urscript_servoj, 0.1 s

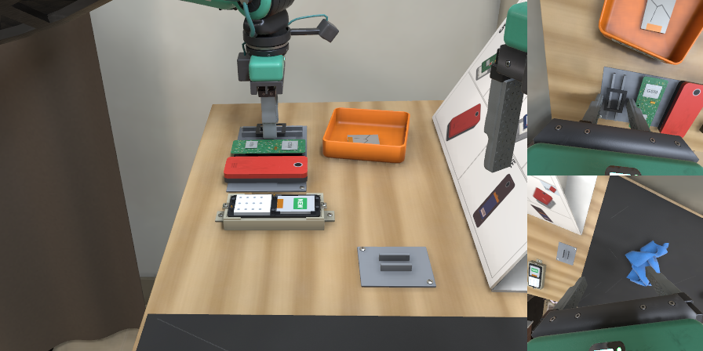R joints -30 127 27 96 121 -80 21, 561 -451 213, 0 0 -100, 0 -100 0, 110. L joints 87 29 -92 91 -93 87 -149, 622 110 21, 1 1 -100, -52 -85 -1, 45. Torso joints 515. Camera 213 -684 452, 38 77 -51, 88 -47 -5
servoj([-0.5211, 2.2125, 0.4772, 1.6702, 2.1087, -1.3937, 0.3664]) # right
rq_move(0) # right
servoj([1.5194, 0.5065, -1.6045, 1.5960, -1.6315, 1.5203, -2.6006]) # left
rq_move(151) # left
set_torso([0.515])

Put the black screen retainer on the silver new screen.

servoj([1.5199, 0.5051, -1.6047, 1.5932, -1.6306, 1.5217, -2.6022]) # left
rq_move(244) # left
